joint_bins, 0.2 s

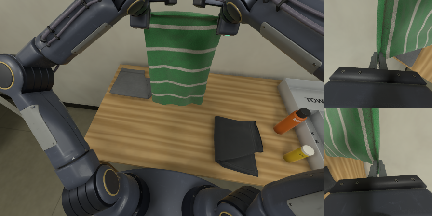R joints -30 12 4 84 -56 50 -43, 567 -108 564, 85 -1 -53, 53 0 85, 5. L joints 25 41 99 84 -100 86 -38, 570 132 563, 85 0 -53, -53 1 -85, 4. Torso joints 577. Base. Head 8 55. Camera 44 11 780, 57 8 -82, 14 -99 0

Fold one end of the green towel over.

128 128 128 128 128 128 128 10 128 128 128 128 128 128 128 9 128 128 128 128 128 128
